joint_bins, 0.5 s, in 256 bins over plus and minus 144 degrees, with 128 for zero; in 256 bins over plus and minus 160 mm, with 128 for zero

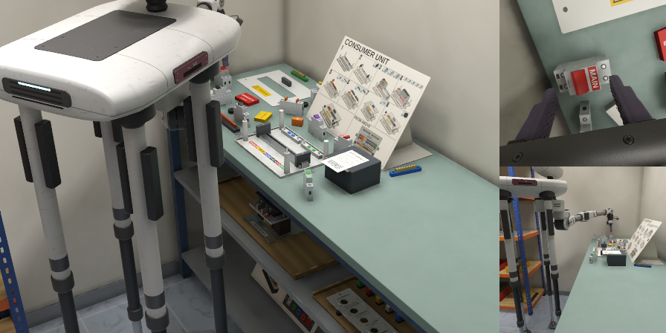R joints -41 97 91 34 82 91 42, 902 278 106, 9 -5 -99, -57 -82 -1, 62. Torso joints 614. Base. Camera -1208 -1036 1077, 75 43 -50, 48 -87 -3

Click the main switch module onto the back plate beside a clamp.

127 125 129 130 129 125 127 81 128 128 128 128
